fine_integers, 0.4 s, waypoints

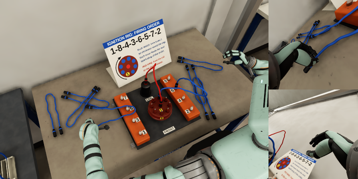R 451 -274 268, 51 81 -30, 31 16 94, 22, tips 12 22 104, 20 57 105, 5 57 105. L 506 481 43, -1 -10 -99, -100 -10 2, 3, tips 13 -32 103, 20 -48 105, 5 -48 104. Base. Camera 5 449 1052, 52 -23 -83, -44 -90 -3
45066,-27351,26805,8503,22103,16986,2207,1225,2211,10417,1974,5681,10511,515,5676,10471,50576,48112,4312,22637,-20531,871,317,1349,-3241,10288,2009,-4824,10474,523,-4811,10397,0,0,0

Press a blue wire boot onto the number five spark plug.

45092,-27314,26796,8604,22150,17077,2214,1213,2206,10432,1973,5675,10512,543,5739,10483,48877,46387,6070,21229,-18330,3406,0,1466,-4651,9783,1814,-4047,10166,512,-4009,10102,4,-28,-1
